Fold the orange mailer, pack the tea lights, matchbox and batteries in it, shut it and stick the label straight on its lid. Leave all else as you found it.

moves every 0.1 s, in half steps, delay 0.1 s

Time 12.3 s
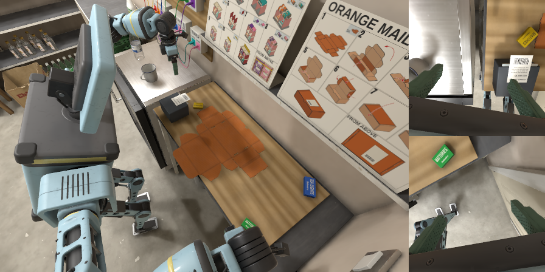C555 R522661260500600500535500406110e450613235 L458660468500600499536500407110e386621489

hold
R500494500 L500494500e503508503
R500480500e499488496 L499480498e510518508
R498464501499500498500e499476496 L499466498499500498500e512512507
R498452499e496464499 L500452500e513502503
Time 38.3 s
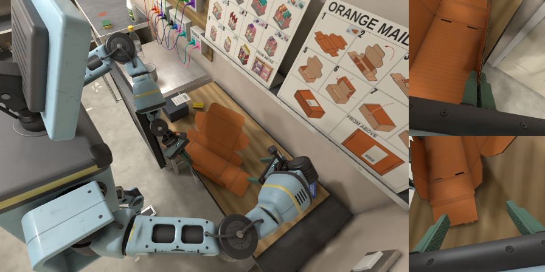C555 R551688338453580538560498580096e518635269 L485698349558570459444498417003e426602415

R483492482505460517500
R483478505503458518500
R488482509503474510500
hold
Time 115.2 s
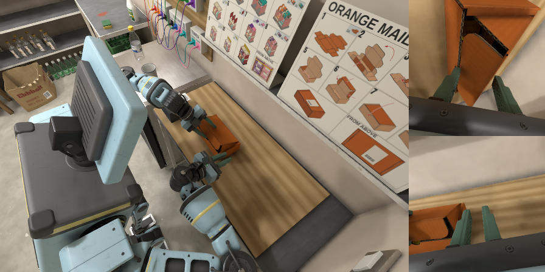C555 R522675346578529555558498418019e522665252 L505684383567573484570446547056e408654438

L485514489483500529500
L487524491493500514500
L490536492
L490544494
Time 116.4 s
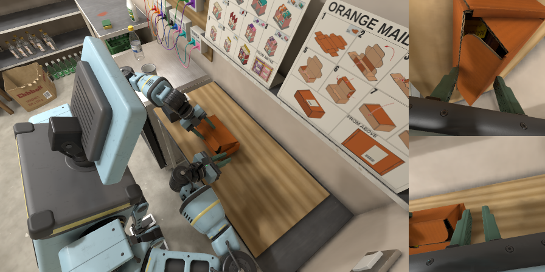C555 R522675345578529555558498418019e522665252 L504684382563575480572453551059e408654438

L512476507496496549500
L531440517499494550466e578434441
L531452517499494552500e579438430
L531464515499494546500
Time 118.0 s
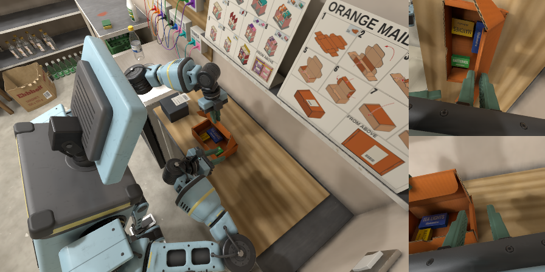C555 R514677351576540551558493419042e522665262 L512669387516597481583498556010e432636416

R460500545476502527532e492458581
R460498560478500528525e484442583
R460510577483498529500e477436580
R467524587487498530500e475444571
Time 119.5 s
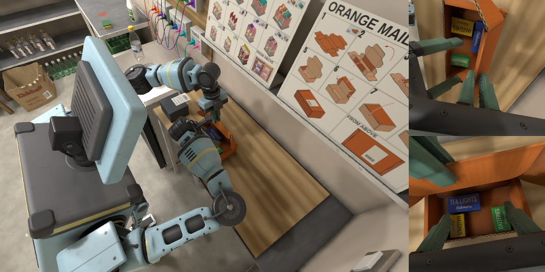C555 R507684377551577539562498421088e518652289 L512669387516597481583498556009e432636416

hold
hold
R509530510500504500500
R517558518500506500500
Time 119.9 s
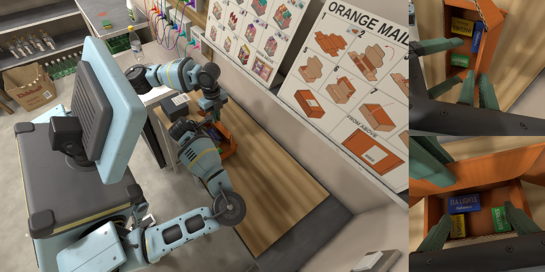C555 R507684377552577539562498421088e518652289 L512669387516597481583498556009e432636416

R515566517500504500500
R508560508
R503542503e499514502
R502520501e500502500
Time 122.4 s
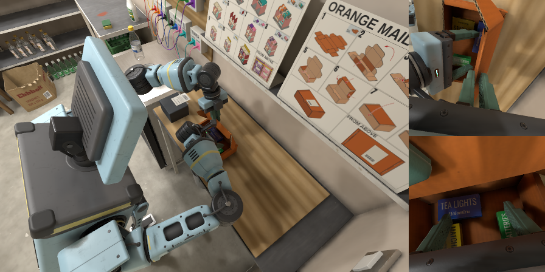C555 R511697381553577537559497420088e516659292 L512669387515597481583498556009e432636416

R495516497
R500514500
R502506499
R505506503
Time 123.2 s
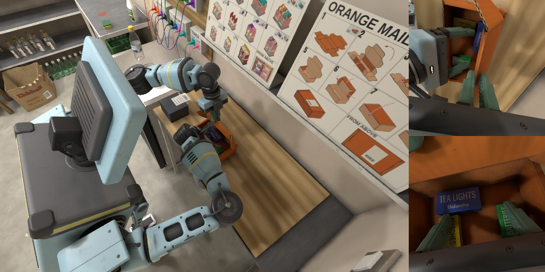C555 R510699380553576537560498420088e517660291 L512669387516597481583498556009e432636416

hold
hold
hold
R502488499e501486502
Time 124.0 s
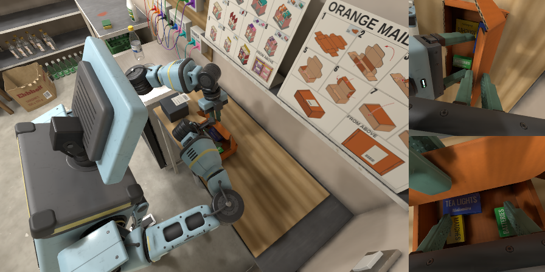C555 R509689379553576537559498419088e517656292 L512670387514597481583499556015e433637415

R499466426501496502470 L511496510498500501497
R523472415497480503500 L517494510
R543468421493462504491 L520492511
R558466437489448505500e517480367 L516492512
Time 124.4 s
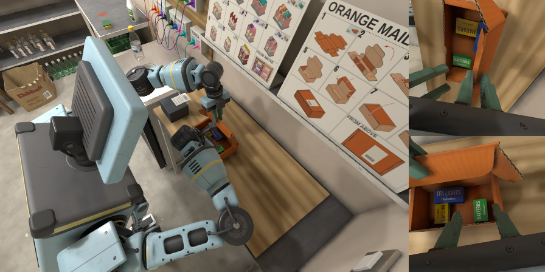C555 R511681364548578541568497426045e521651278 L514669389513597480583500555013e434636413

R565466454489440505500e505480385 L513494511
R563464463489440507500 L511496510
R561466465489442507500 L508498506
R545476476493456504500 L505498503
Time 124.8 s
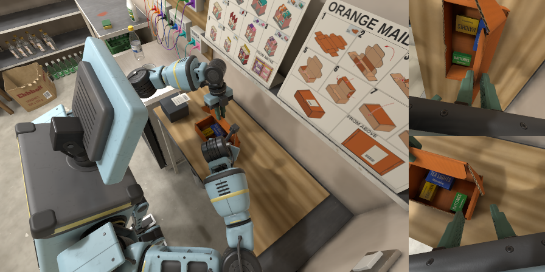C555 R525673353524583551593497462045e523648254 L517668391513597480583500556013e436636410

R520492489496480501500
hold
hold
hold
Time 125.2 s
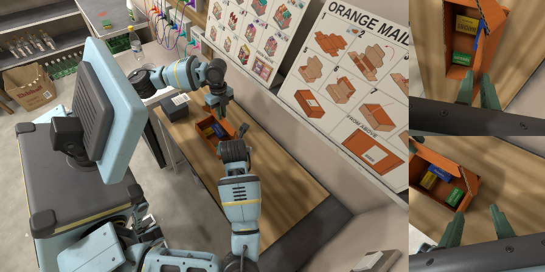C555 R529670351515584551597497476045e522648249 L518668391513597480583500555013e437636409

hold
R504520522513500480493 L497504503
R508536546525498460484 L496508507
R509538558524498465500 L496508507
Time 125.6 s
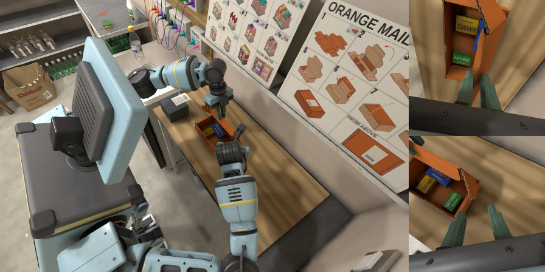C555 R530673354524579557596489476031e522650249 L517668391514597480583500556013e437636410

R511528559518498475472 L495506505
R508516537
hold
R500500500
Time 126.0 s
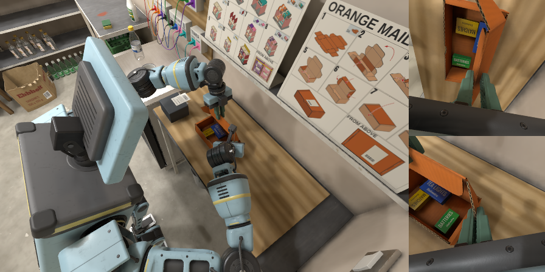C555 R531678364534568565594476475003e523656253 L516669393514597480583500556013e436637411

L500500500500500500513
L500498500
L500490500500500500523
L502470499
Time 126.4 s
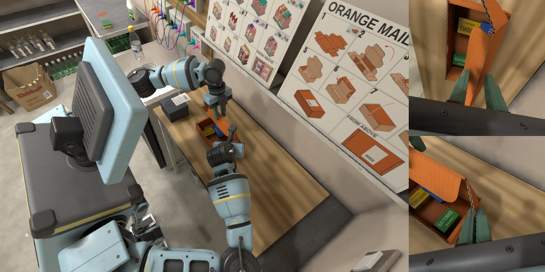C555 R531678364535568565594476475002e523656253 L516669392513597480583500556033e436637411

L497452503502502499506
L476448521506510500500e486464504
R500500500502500499500 L459456533512522499500
L459466523522542496500
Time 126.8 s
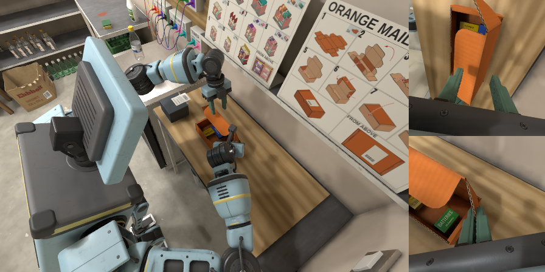C555 R531678364534568565594476475002e523656253 L513659395513598482586498551046e435631410

L466476505531558494500
L470482497533564493500
L471488501533566493500
L469496514533566493500e466486529
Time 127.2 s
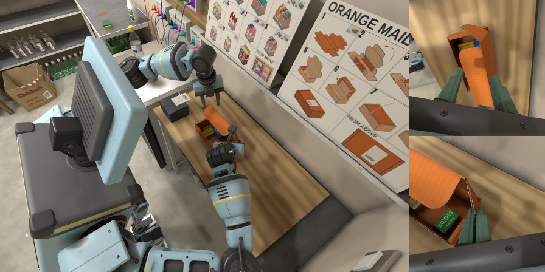C555 R531679364535567565594476475002e523656253 L505654397514599500599486508046e429627415

L467504523531564492500
L465512532530566490500
L464518538530566490500
L464524543530566488500
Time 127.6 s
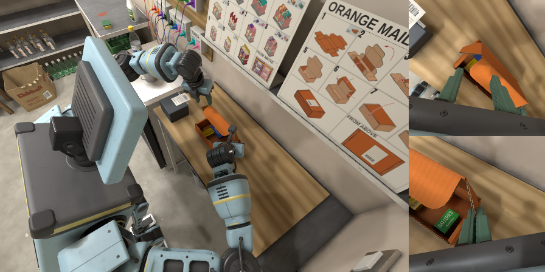C555 R531678364535567565594476475002e523656253 L499655402523596513591484461046e420626424

L466528544530564488500e426524556
L467532542529564486500e421528554
L470534537529566486500e420538550
L475536529531564484500e424538541
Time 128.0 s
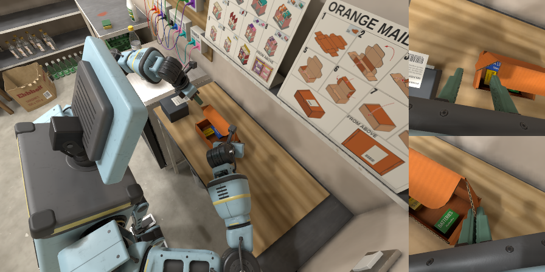C555 R531678364535567565594476475002e523656253 L490662412544588519553492416046e404632436

L481538522533564483500
L488538511533564483500
L495540503531562484500
L497538497529556484500
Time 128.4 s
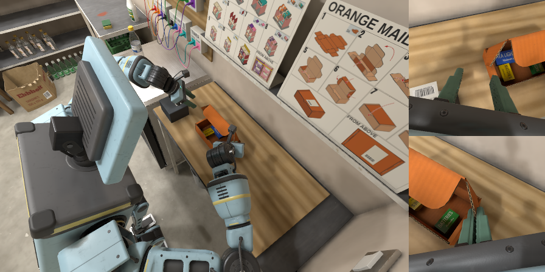C555 R531678364535567565594476475002e523656253 L487670416563576514507512401046e388641444

L498532494525548485500
L499518496516528492500
L499506498505510497500
hold
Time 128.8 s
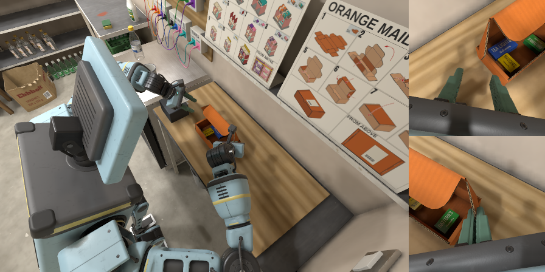C555 R531678364535567565594476475002e523656253 L486676415572569506481527406046e380648446

hold
hold
hold
R499498498
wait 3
L526504495500500500489
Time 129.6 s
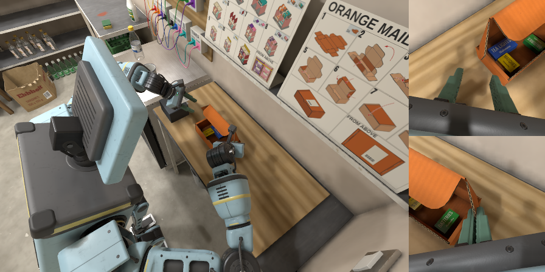C555 R531678364535568565594476475002e523656253 L486676415572569505481527406046e379648446

L551508491501498498482e549494491
L558512491
L548510494499500498471
L526508495
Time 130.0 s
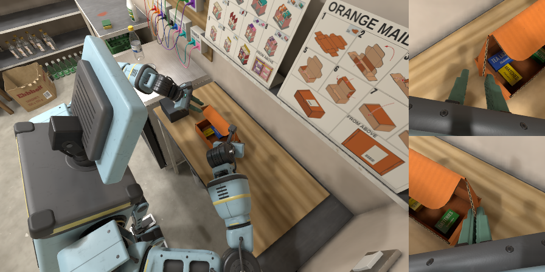C555 R531678364535567565594476475002e523655253 L497678413573568506482528406021e388647445

L508502498
hold
R499498502499502502500 L499500498500496500500
R495498505500514508500 L502498491490474501500
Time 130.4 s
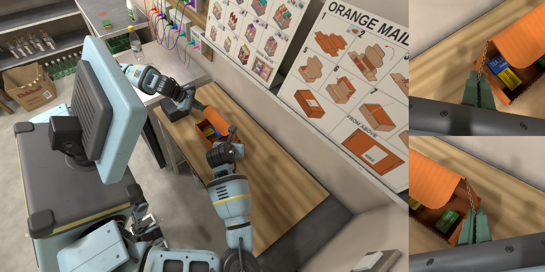C555 R531678364535567565594476474002e523656253 L499678413573568506482527405002e391648444

R491496506502528516500 L504498484480452501500
R488494511502546522500e501484553 L509496479474440505500
R486492518502558524500e500480572 L511494479475436507500e569480470
R483494521506562521500e495486578 L513494478478436504500
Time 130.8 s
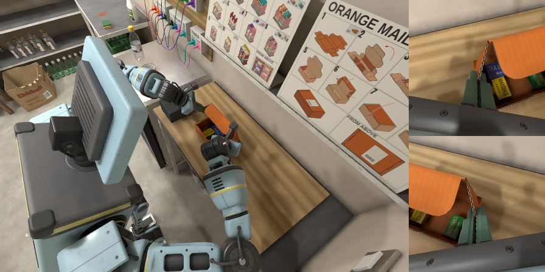C555 R530678366542572555585489449002e523654259 L500678410567572520518511402002e398648442

R482496519510560514500e491492577 L513496478485440498500
R481502513515548500500e492500556 L507504478495452489500
R482508509520536489500 L501510479505464480500
R484516502523518477500 L495518483513480472500
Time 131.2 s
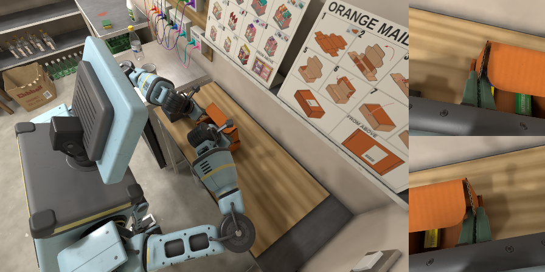C555 R527678369558571541558500418002e522653274 L501678406558571540557500418002e412645435

R484522496524504467500 L491524488522496467500
R486526493525498460500 L489526490528504466500
R488526493523494461500e500532484 L489528490528506466500e499530502
R492522492518490464500e501522481 L490524494528510474500
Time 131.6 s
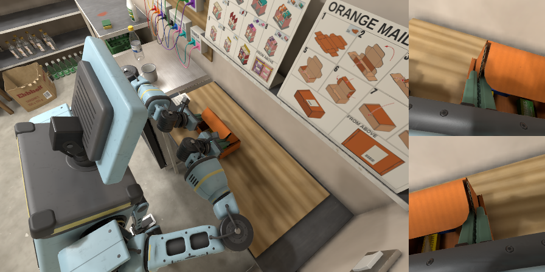C555 R524683368574546549554502416002e522659274 L499683404572546553560497420002e413651435

R494516493509486471500 L491518498527512483514
R495510497504490483500 L493512498516508492500
R496504499500496494500 L490500492504502499516
L469486477492492500500
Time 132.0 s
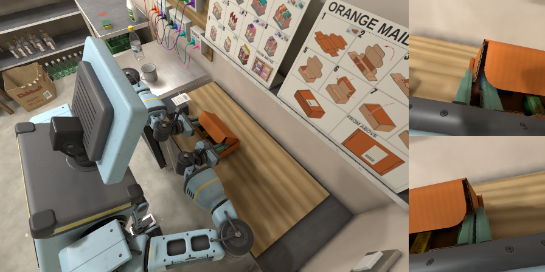C555 R523686366577530556559498420002e522663270 L498686403579529553555502417016e412656436

L447474464479482499507e519496487
L451466480460470504500e516494490
L465462507441460511505e502494499
L473464522434458515500e489472507
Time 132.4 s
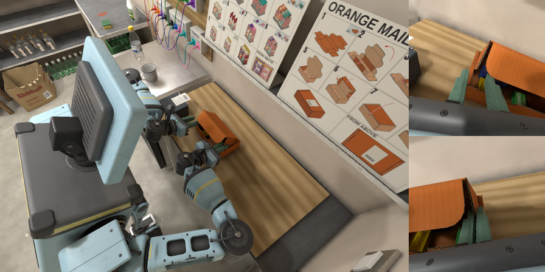C555 R523686366577530556559498419002e522663270 L488680398569544557568486429033e414655434

L474464525434458515506e476436512
L475462523431458514500e468428512
Re500500500 L480460518431456514506e471446509
Re500498500 L503458505432458516500e499470496
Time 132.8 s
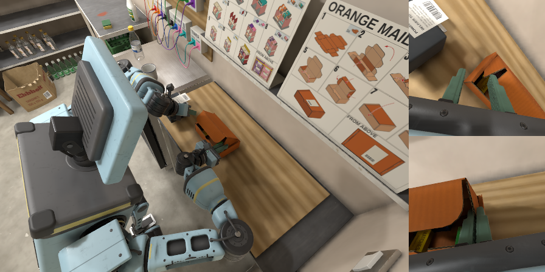C555 R523686366577529556560498420002e522663271 L483673403548574547586468461039e410644436

Re500498500 L530456490432460516505e527486483
Re500498500 L547456482434460515500e542492472
L552458478434460515506e547494467
L556456477433460513500
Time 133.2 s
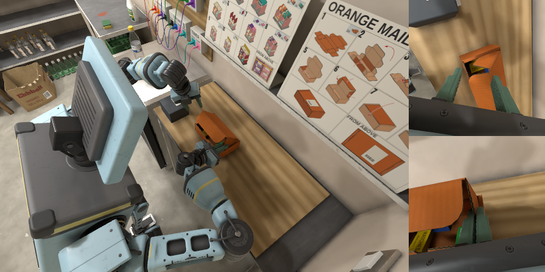C555 R523686366577529556560498420002e522663271 L489662401526596509595473513055e414640433

L557458475433460513505
L561476465439462514500
L567494454445466512500
L560510451459474509500
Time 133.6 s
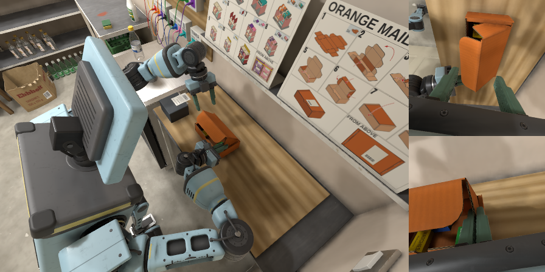C555 R523686366577529556560498420002e522663270 L501655395519594472589495545061e425640425

L547516457472482505500
L525512475486490502500
L508504492496498499503
L501500502
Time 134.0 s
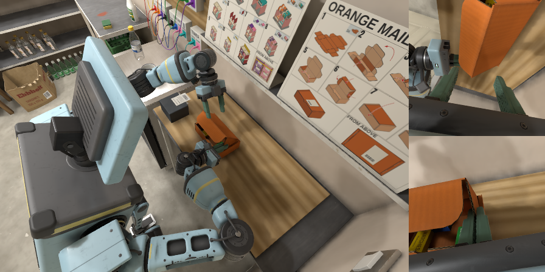C555 R523686366577529557560498420002e522663270 L511657387520586453581512557061e432644418

hold
hold
hold
L495516503500498500500
L489530505
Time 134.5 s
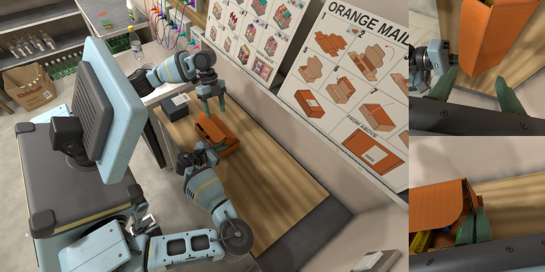C555 R523686366577529556560498420002e522663270 L511657387520586453582511557064e432644418

L486538502
L486538495500500500497
L490538492e486520516
L492536494500500500495
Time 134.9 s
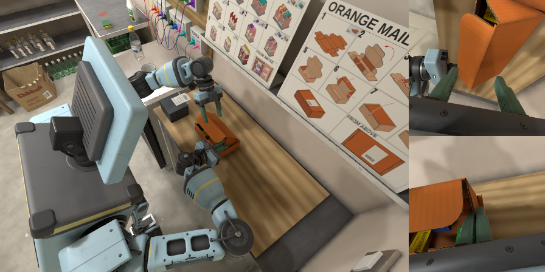C555 R523686366577529556560498420002e522663270 L508666387521586454581511558061e429650423

L495534495503500495500
L498532499507500488492
L503524503513500480500
R500500500500500500511 L505516505517502477495
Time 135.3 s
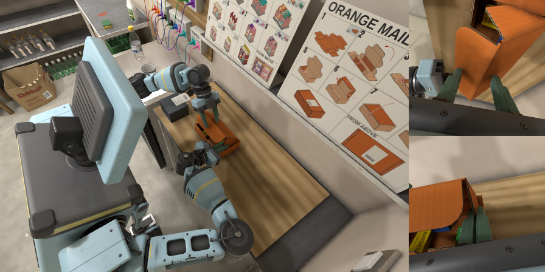C555 R523686366577529557560498420002e522663270 L507673386527586457581503558049e425654426

R500498500 L507512504515500479500
R495498497 L507508504511500485500
R477490483 L505504503506500492500
R457484470 L502504501
